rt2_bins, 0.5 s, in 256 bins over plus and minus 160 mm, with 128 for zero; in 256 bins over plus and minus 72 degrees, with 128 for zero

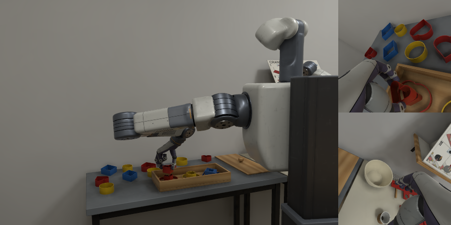R 556 -285 1141, 0 0 -100, 100 0 0, 96, tips 15 -12 123, 21 106 124, 4 106 125, -13 107 122, -28 104 102. L 425 399 889, 0 -1 -100, -46 -89 1, 40, tips 15 -18 124, 24 -73 126, 6 -72 125, -10 -43 56, -22 -42 51. Base. Camera -766 445 1281, 99 -5 -11, -6 -100 -3

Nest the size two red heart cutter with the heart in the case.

0 128 128 128 128 128 128 0 128 128 128 128 128 128 128 128 128 128 128 128 128 128 128 128 128 103 128 128 129 188 128 128 128 128 128 128 128 128 128 128 128 128 128 128 128 128 128 128
